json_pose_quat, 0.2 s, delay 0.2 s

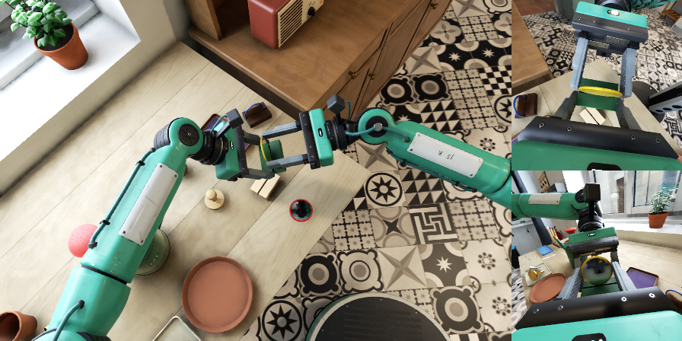R 521 426 203, -21 96 -18, 98 22 1, 59. L 517 439 161, 17 -72 -68, -98 -22 -1, 69. Camera 234 383 816, 36 11 -93, 9 -99 -8
{"right": {"position": [0.521, 0.426, 0.203], "rotation": [0.499, -0.479, -0.599, -0.403], "gripper": 0.059}, "left": {"position": [0.517, 0.439, 0.161], "rotation": [0.248, 0.715, -0.573, 0.315], "gripper": 0.069}}

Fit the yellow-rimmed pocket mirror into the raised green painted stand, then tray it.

{"right": {"position": [0.521, 0.425, 0.196], "gripper": 0.040}, "left": {"position": [0.517, 0.440, 0.161], "gripper": 0.050}}
